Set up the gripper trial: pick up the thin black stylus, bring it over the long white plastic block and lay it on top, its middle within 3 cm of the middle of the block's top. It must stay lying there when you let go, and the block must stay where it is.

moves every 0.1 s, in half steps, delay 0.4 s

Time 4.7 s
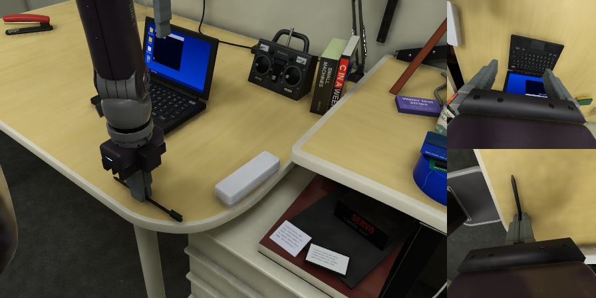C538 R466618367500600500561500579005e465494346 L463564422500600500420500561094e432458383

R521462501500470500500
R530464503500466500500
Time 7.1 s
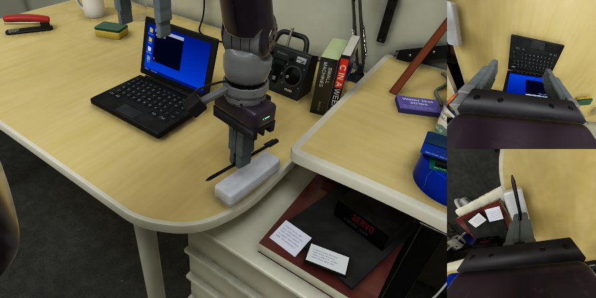C538 R511605374500600500430500571005e495489340 L463564422500600500420500561094e432457383

hold
hold
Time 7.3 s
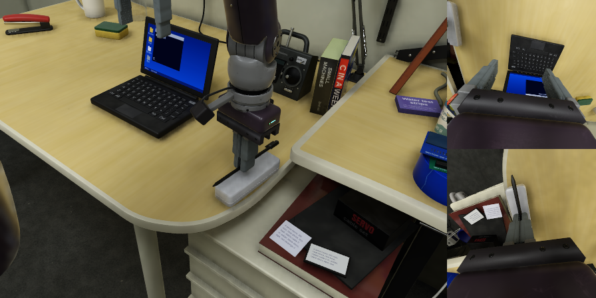C538 R512606374500600500428500570005e496490340 L463564422500600500420500561094e432457383

hold
R499496498
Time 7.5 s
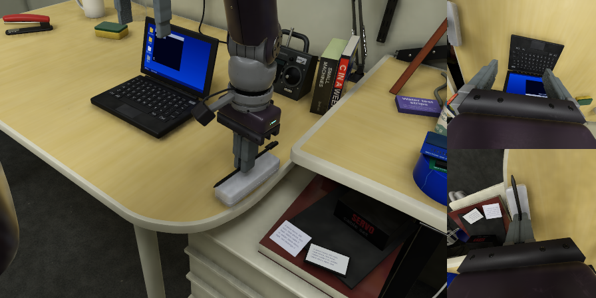C538 R512606374500600500428500570005e496490340 L463564422500600500420500561094e432457383

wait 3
R499510498
R500522497
